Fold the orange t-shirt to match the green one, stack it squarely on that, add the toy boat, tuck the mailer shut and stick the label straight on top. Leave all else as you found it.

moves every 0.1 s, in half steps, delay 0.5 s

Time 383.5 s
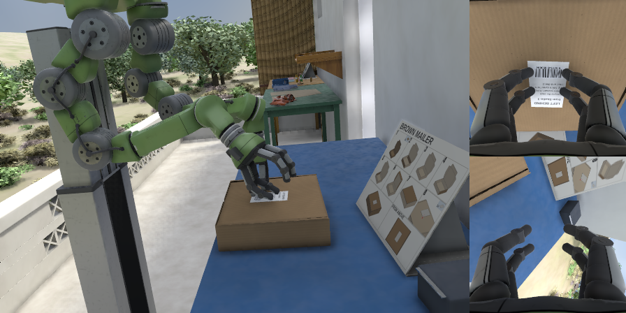C515 R518580479561571464561429464050t519467647i518533647m482533647r482467647e404552502 L507607546500600500515500599044t518529646i518470646m482470646r482530647e445544591

L506504499t500498499i500503499m500503499r500497499
L506506499t500493498i500509497m500509497r500491497
L504508500t501500500i500501500m500501500r500499500
L503510501t500496499i500506499m500506499r500494499
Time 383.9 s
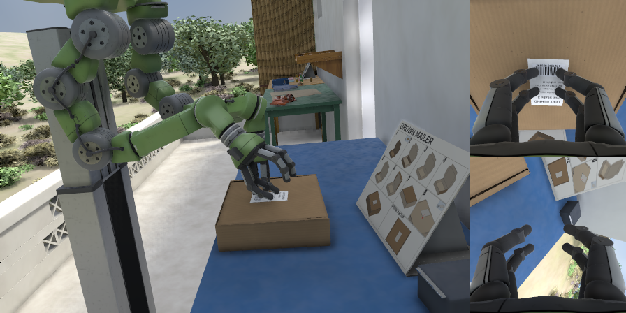C515 R518580479561571464561429464050t519467647i518533647m482533647r482467647e404552502 L508606546500600500515500599023t518519646i518479646m482480646r482519646e446544591

L502510499t500503501i500498502m500497502r500503502
L500512500t500502501
L498512501
L498514501
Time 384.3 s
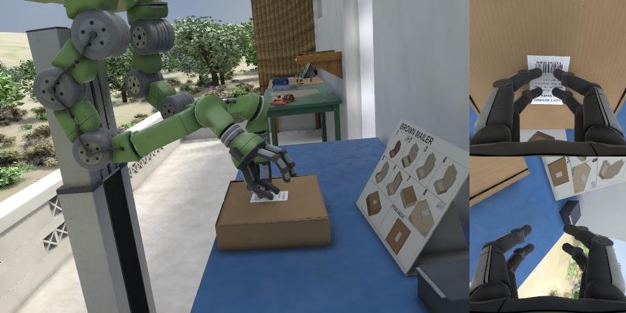C515 R518580479561571464561429464050t519467647i518533647m482533647r482467647e404552502 L510607546500600500515500599013t518514645i518485645m482485645r482514645e447544590

L500512500i500499500r500501500
L500512500
L500510500
L498510501
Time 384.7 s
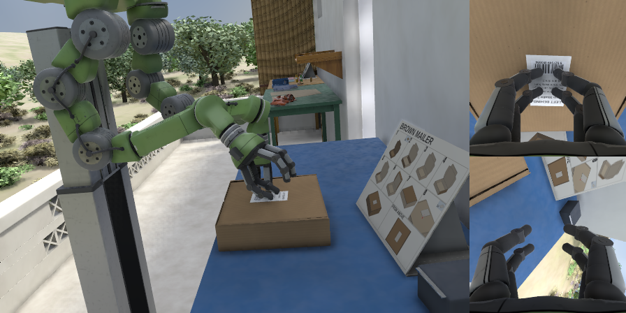C515 R518580479561571464561429464050t519467647i518533647m482533647r482467647e404552502 L510609546500600500515500599016t518516646i518484646m482484646r482515646e447545590

hold
L499512503
Lr500501501
hold
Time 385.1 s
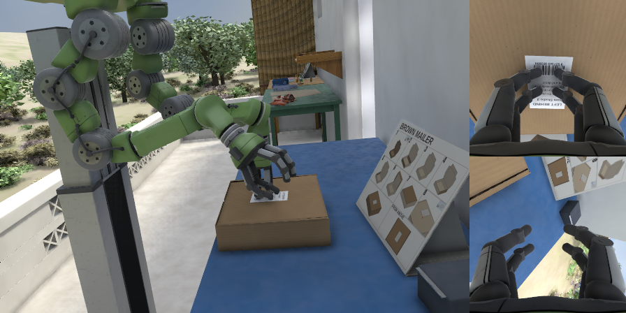C515 R518580479561571464561429464050t519467647i518533647m482533647r482467647e404552502 L510611546500600500515500599017t518517647i518483646m482484646r482516646e447545590

hold
L498502501m500498501
L498492501
L498480501r500502501
L498474501m500501500r500501500
L498484501r500500499
hold
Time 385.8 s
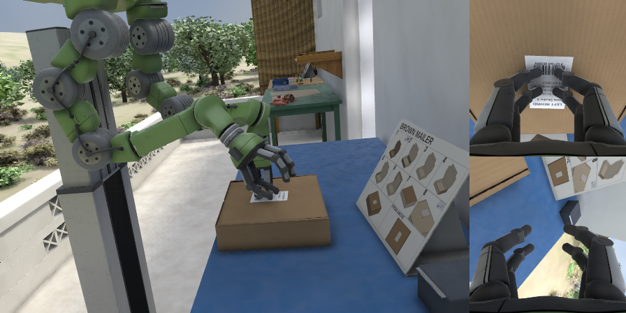C515 R518580479561571464561429464050t519467647i518533647m482533647r482467647e404552502 L510611546501600500515500599017t518517646i518483646m482484646r482516646e447545590

Lr500499500
hold
Rt500497500i500502500m500502500r500497500 L500500500t500503500i500497500m500497500r500503500
R497498499t500492500i500508500m500508500r500491500 L503490503t500509500i500491500m500491500r500508500
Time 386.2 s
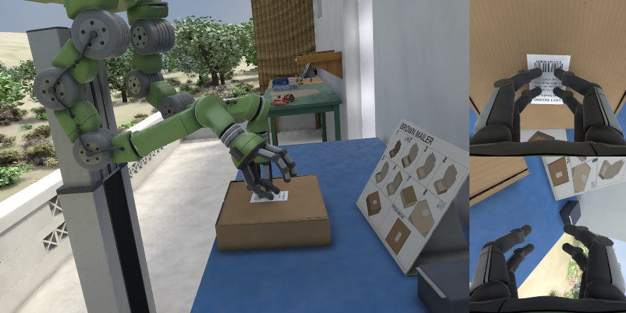C515 R518580479561571464561429464050t519467647i518533647m482533647r482467647e404552502 L510607546500600500515500599017t518517647i518483646m482483647r482518647e447544590

R497496499t500487500i500513500m500513500r500486500 L506480504499500503500t500514500i500486500m500486500r500514500
R498492496t500483500i500517500m500517500r500483500 L510468507500502504500t500516500i500483500m500483500r500517500
R498490495t500482500i500518500m500518500r500482500 L514458507500502504500t500517500i500482500m500482500r500518500
R497490493t500482500i500519500m500518500r500482500 L517454508502500504500t500517500i500481500m500481500r500519500
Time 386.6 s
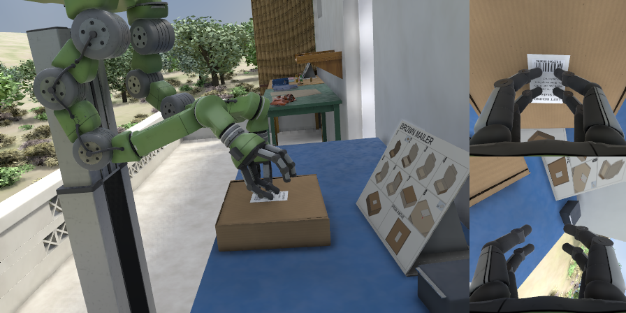C515 R518580479561571464561429464050t519467647i518533647m482534647r482467647e404552502 L510606546500600500515500599018t518517647i518483646m482483647r482517647e447544590

R497490493t500484500i500519500m500518499r500482499 L515454509502500504500t500518500i500481500m500481500r500519500
R497488493t500484500i500518499m500518499r500483499 L515454509501500506500t500518500i500481500m500481500r500519500
R497488493t500490500m500512499r500488499 L515452509501500506500t500517500i500481500m500481500r500519500
R497488493t500494500 L517452508500500504500t500518500i500481500m500482500r500518500
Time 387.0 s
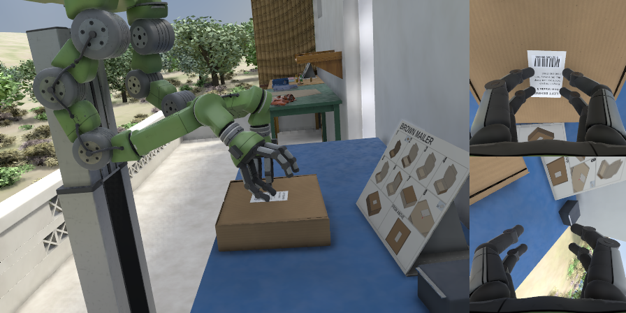C515 R518579478561571464561429464081t519451647i518548647m482548647r482452647e405551502 L512601547498600500516500599049t518533647i518468646m482468647r482532647e449542590

R497488493i500501500 L515454509502500504500t500515500i500484499m500484499r500516499
R497488493e501496502 L515454509502500505500e525482491
R498488495e503498501 L515454509501500506500t500505500i500496500
R498488495e503502501 L515454509500502504500t500501500
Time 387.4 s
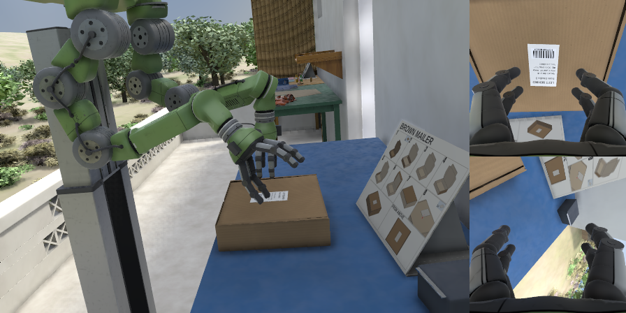C515 R517576476561571464561429464126t519429647i518571647m482571647r482429647e405551503 L515591549495600500516501599094t519556647i518445647m482445647r482555647e452537588

R497488493 L515452509500502504500
R497490493 L515454509500500504500
R498490495 L515456509500500504500
R498490495 L511464506502500504500e520474496
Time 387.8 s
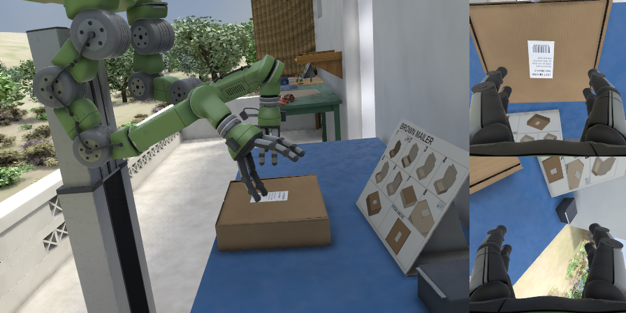C515 R517573475561571464561429464126t519426647i518574646m482574646r482426646e405550503 L519580550491600501516500599126t519573647i518427646m482427647r482573646e457531587

R498494495 L507474506502500504500e515486495
L503488503
L501496502
hold
